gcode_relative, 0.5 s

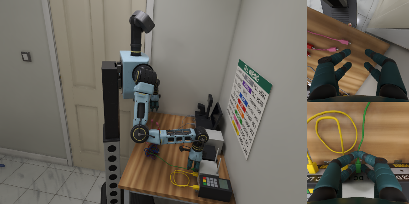R 313 -414 49, -6 2 -100, 39 92 0, 0, tips 19 -4 130, 19 6 131, -19 13 131, -19 -11 131. L 242 234 99, 1 0 -100, 0 100 0, 31, tips 18 23 131, 19 -24 131, -19 -23 131, -19 23 131. Base. Camera -114 -1136 798, 22 88 -41, 97 -22 6

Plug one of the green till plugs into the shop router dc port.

T1 G91 G1 X-1.2 Y14.1 Z27.1 A-0.8 B-1.6 C0.0 S21.1
T1 M100 (thumb) 0.3 -31.0 12.2
T1 M100 (index) 0.0 41.5 22.1
T1 M100 (middle) 0.0 36.0 20.0
T1 M100 (ring) 0.0 -37.3 19.2
T2 G91 G1 X1.6 Y-0.5 Z-0.3 A0.0 B0.0 C0.0 S30.4
M100 (base) 0.3 -0.1 0.0
